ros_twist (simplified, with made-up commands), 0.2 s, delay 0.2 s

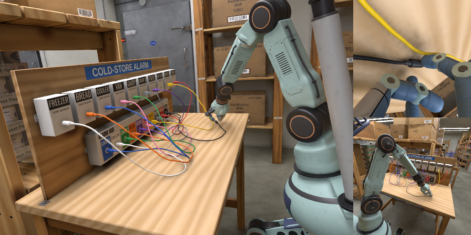R 357 -326 19, 26 -51 -82, 38 -72 58, 34, tips 0 29 102, 20 11 147, -20 11 147. Base. Camera 106 854 371, 37 -89 -26, -93 -36 -8

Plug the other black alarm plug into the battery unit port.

twist: {linear: {x: -0.004, y: 0.000, z: -0.010}, angular: {x: 0.00, y: 0.00, z: 0.00}}
gripper: {position: 0.034}
thumb: {thumb_x: 0.000, thumb_y: 0.000, thumb_z: 0.000}
index: {index_x: 0.000, index_y: 0.000, index_z: 0.000}
middle: {middle_x: 0.000, middle_y: 0.000, middle_z: 0.000}
cmd_vel: {linear: {x: 0.000, y: 0.000}, angular: {z: 0.00}}
